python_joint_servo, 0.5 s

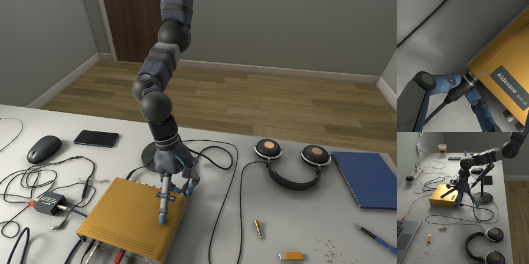R joints 62 13 68 -43 -66 131, 288 -288 27, 32 -1 -95, -83 -49 -28, 12, tips 0 -14 147, 117 2 127, 0 14 146, -117 0 127. Torso joints 561. Base. Camera 591 -524 570, -55 53 -65, 69 72 0
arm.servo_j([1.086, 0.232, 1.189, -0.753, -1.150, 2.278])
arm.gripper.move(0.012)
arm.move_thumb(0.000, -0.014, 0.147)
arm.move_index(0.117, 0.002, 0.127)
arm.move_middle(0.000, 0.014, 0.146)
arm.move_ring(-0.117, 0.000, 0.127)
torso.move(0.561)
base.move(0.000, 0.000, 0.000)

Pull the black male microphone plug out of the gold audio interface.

arm.servo_j([1.118, 0.230, 1.201, -0.866, -1.177, 2.299])
arm.gripper.move(0.000)
arm.move_thumb(0.000, 0.004, 0.136)
arm.move_index(0.114, 0.001, 0.130)
arm.move_middle(0.000, -0.011, 0.130)
